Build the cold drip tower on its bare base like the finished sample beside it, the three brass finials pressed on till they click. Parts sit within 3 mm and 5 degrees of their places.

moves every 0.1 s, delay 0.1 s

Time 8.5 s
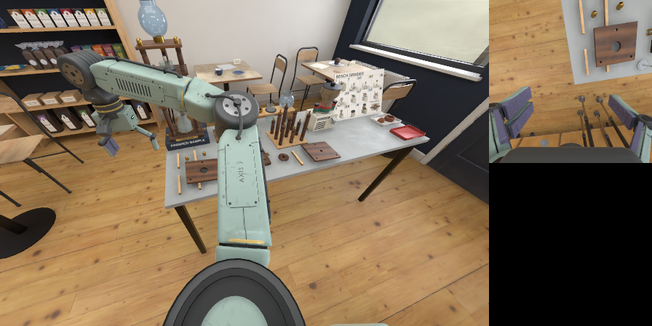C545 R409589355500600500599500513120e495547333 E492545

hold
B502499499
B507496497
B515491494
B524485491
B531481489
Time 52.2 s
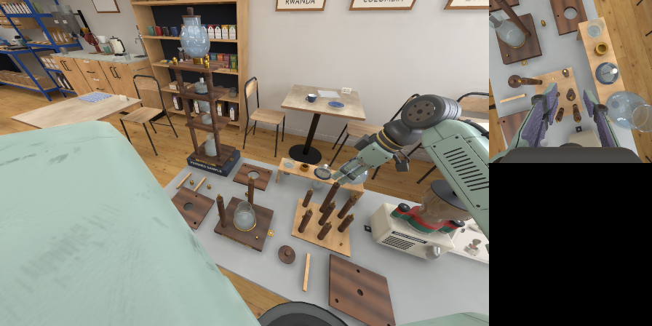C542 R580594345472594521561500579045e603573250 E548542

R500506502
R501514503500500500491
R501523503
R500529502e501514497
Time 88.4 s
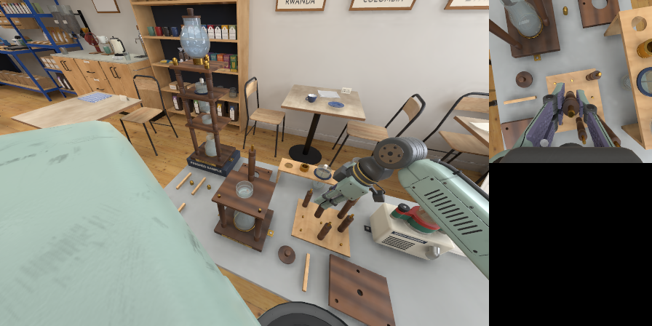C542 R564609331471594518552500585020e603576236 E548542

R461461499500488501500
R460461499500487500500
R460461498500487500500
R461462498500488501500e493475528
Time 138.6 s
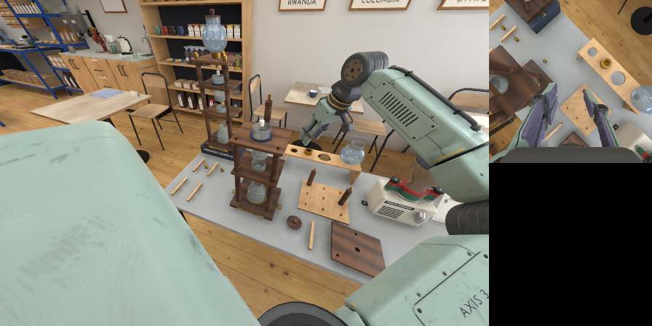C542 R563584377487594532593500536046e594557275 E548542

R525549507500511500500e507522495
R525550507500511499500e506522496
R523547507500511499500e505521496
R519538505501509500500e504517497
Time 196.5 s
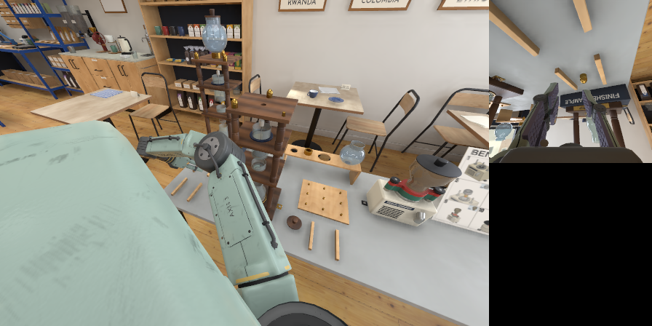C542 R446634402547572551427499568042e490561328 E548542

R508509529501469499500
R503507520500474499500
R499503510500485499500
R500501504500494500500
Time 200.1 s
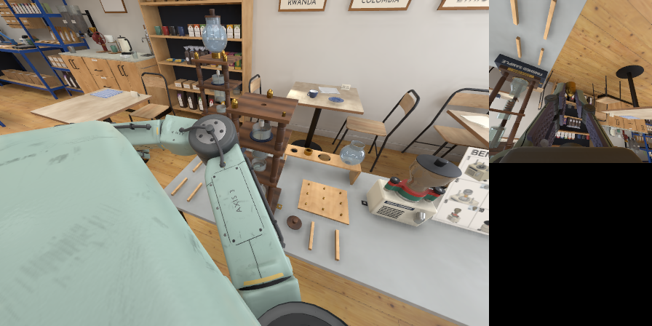C542 R398597376504571570401515491017e485549323 E548542

R499452470498489499500e514488500
R505453471497489500500e519484499
R511452473497490500500e521489501
R518455475497491501500e524491502
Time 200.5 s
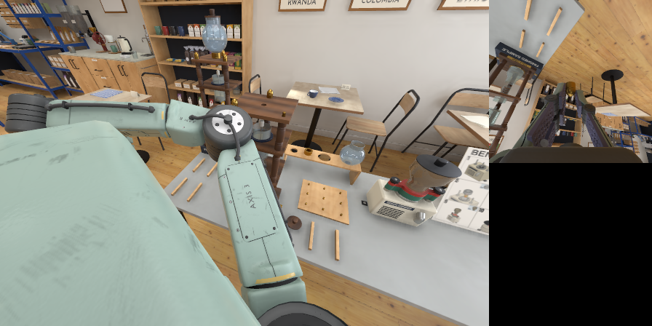C542 R399575362492574567405514473017e493544323 E548542

R523455476497492501500
R528457478497493502500
R530458479497493502500
R534460481498494502500
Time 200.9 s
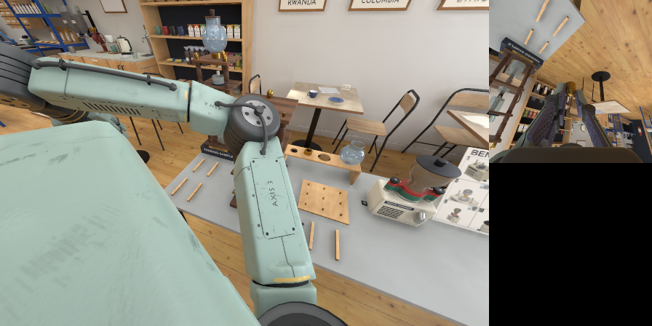C542 R410557352483576563408510462017e506539323 E548542

R537463483498495502500
R541465485498496503500
R543467487499497503500e539492493
R545469490499499503500
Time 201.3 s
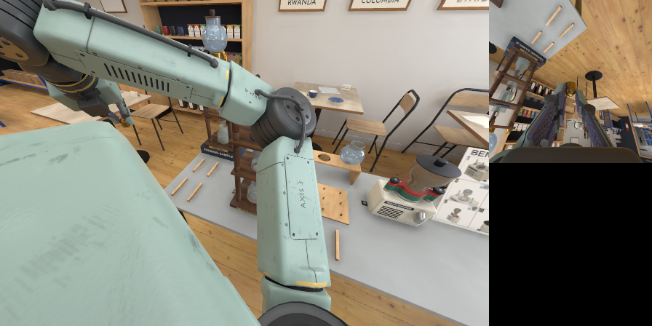C542 R426542346475576560410506456017e521535321 E548542

R547470491500499503500
R549473493500500504500e543498488
R550477496501501504500e544499486
R551480498502503504500
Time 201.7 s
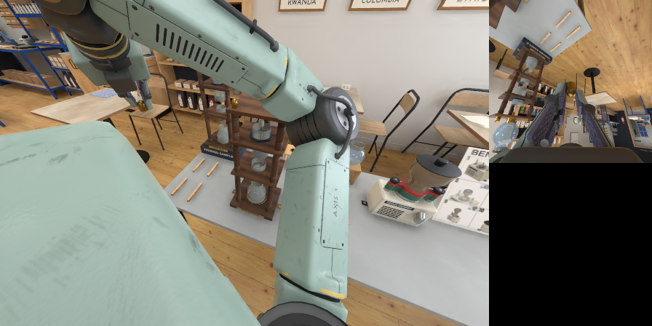C542 R446530343471573561411501455017e539534316 E548542

R554482500502504504500
R555486502503505504500
R557489505504506504500e546509479
R556495508505508503500e549507472
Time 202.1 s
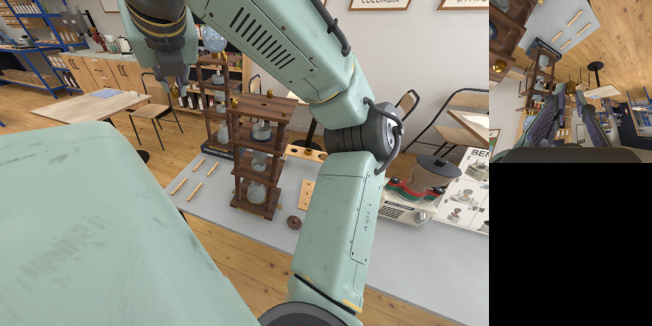C542 R468524343470568567408498460017e556539310 E548542

R557500510506510503500e547512472
R555506512506512503500e544515470
R550510514506512502500e541512467
R532508509504508501500e526506476
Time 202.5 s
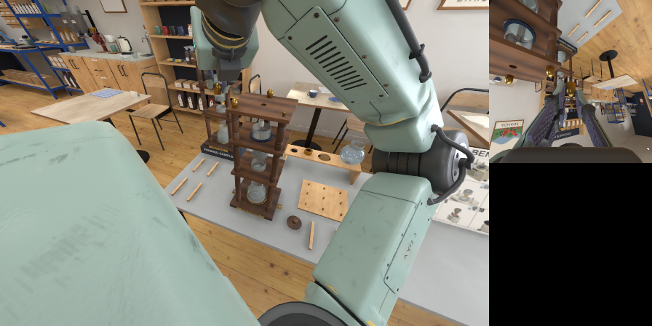C542 R488525347477562575404497473017e570543301 E548542

R512503503
hold
hold
hold
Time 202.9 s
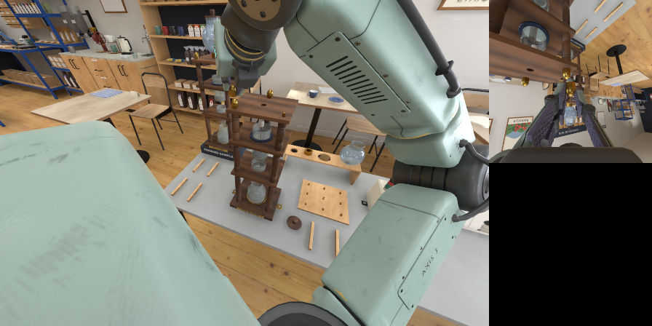C542 R493526348480560578403497477017e577545295 E548542

hold
R521507504500505499500
R543513507500509499500e524510474
R556513503497508498500e530509462
R555507497493505497500e524505465
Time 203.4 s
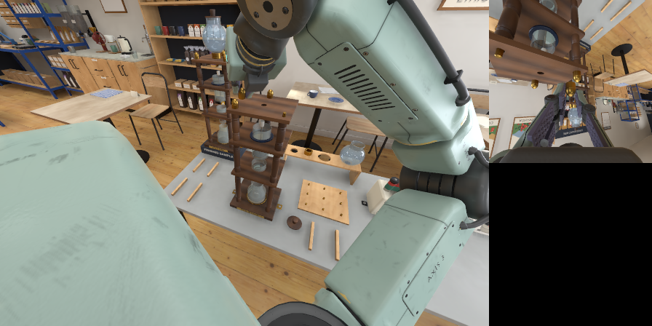C542 R505530350487560579401498485017e585548286 E548542

R545500492491502497500e517497467
R535497491491500498500e511493472
R521496493494499499500e506494482
R510498497e502499494
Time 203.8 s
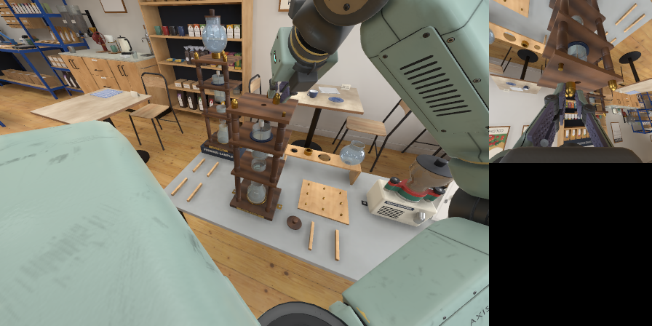C542 R521530347491568572401500487017e590547277 E548542

R503499499499500499500
hold
hold
hold
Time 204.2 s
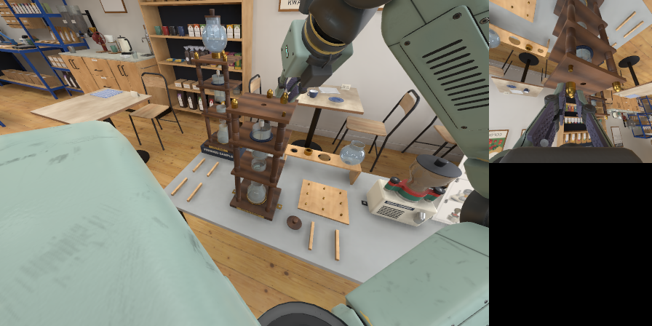C542 R523530346491570570401500487017e590547275 E548542

hold
R501502494
R502503488
R502506489e505503490
R501509495e505501488
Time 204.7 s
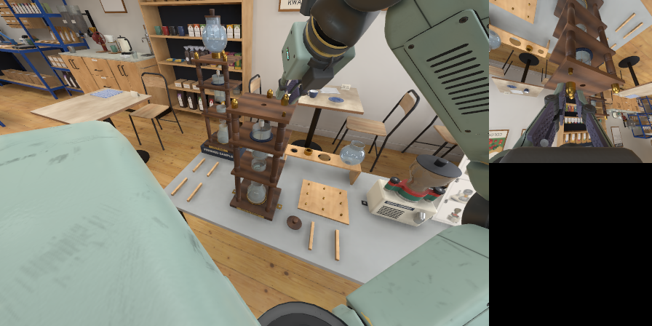C542 R524530343491570571401500487017e592548273 E548542

R500512499e505500487
R500511500e504501490
R500511500e504503492
R500510501
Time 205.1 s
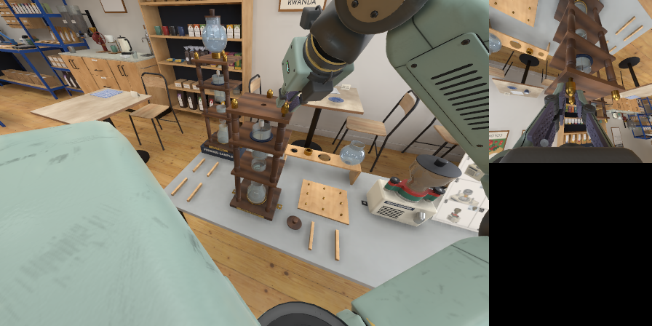C542 R524534343491570570401501487017e593548269 E548542

R500509502
R500510502
R500513503
R500515504498500500500
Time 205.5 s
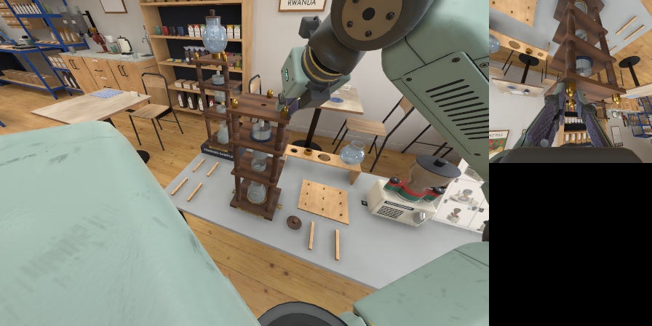C541 R524537343491569572401500487017e594550269 E548542

hold
R500515504
hold
hold
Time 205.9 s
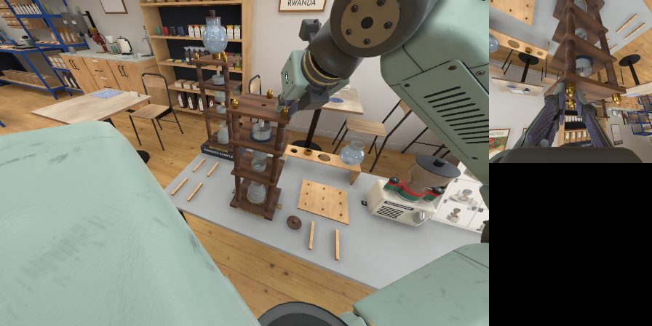C541 R524537344491568572401500487017e595550269 E548542

R500510503
R500505502
R500501501
R500498499
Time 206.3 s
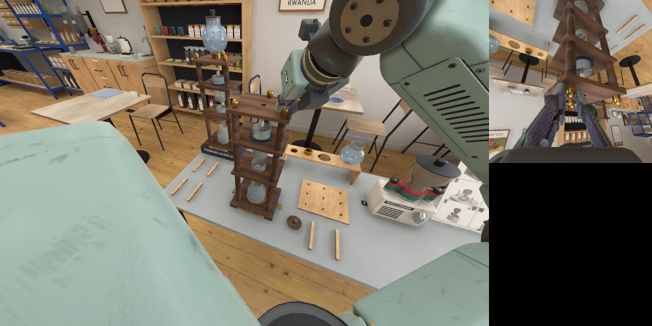C541 R524537343491569571401500487017e594550269 E548542

R500497499
hold
hold
hold
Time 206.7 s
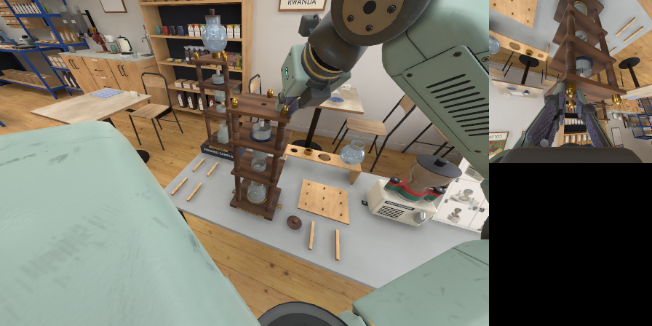C542 R524536343491571570401500487017e593549269 E548542

R500500500
R500501499500500500510
hold
hold
R500501500
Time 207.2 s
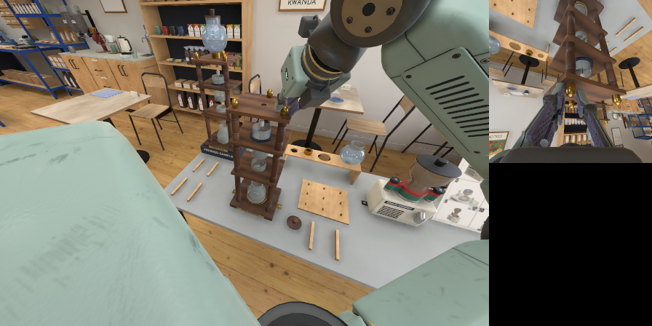C542 R524536343491571570401500487027e594549269 E548542

hold
hold
hold
R500486500
R503475502500500500537
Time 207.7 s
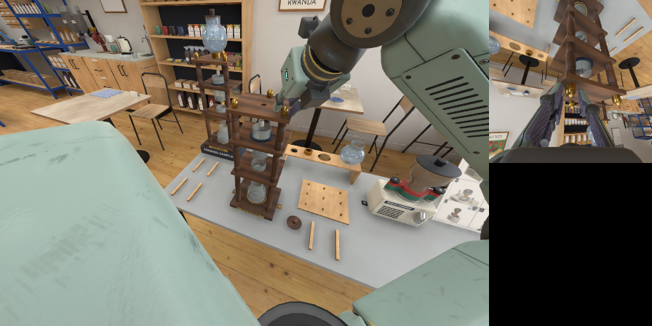C542 R524536343491571570401500487027e593548269 E548542

R516479510501503500500e497490497
R531495520501506500500e503502493
R543507528501508500500e507511492
R545514530502509501500
